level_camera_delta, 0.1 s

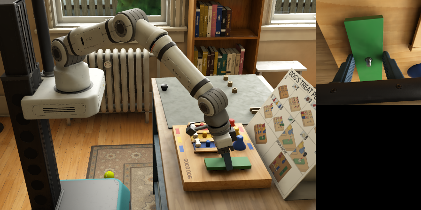R 224 689 967, 27 96 2, -7 0 100, 49. Base. Camera 751, 0 45 89, 100 0 0

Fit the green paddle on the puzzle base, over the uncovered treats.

R500507500500500500490 B500500500
